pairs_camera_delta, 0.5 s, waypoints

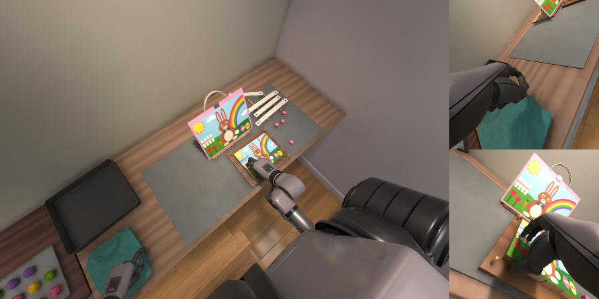R 142 101 795, -14 19 97, -60 -80 7, 60, tips 15 9 125, 24 84 125, 5 84 126, -11 40 66, -27 37 59. L -318 442 615, 1 37 93, 13 92 -37, 0, tips 33 -78 94, 26 -110 122, 5 -40 64, -11 -37 58, -27 -36 54. Base. Head -39 69. Camera 828, 0 -36 -93

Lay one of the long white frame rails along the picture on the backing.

R: position x=+4 y=-16 z=-28 rotation rx=-0.7 ry=+1.4 rz=+1.8 thumb thumb_x=+0 thumb_y=+0 thumb_z=+0 index index_x=+0 index_y=+0 index_z=+0 middle middle_x=+0 middle_y=+0 middle_z=+0 ring ring_x=+0 ring_y=+0 ring_z=+0 little little_x=+0 little_y=+0 little_z=+0 | L: position x=+0 y=+0 z=+0 thumb thumb_x=+0 thumb_y=-1 thumb_z=-1 index index_x=+0 index_y=+1 index_z=+0 middle middle_x=+0 middle_y=+0 middle_z=+0 ring ring_x=+0 ring_y=+0 ring_z=+1 little little_x=+0 little_y=+0 little_z=+0 | base forward=+0 left=+0 turn_left=+0.0
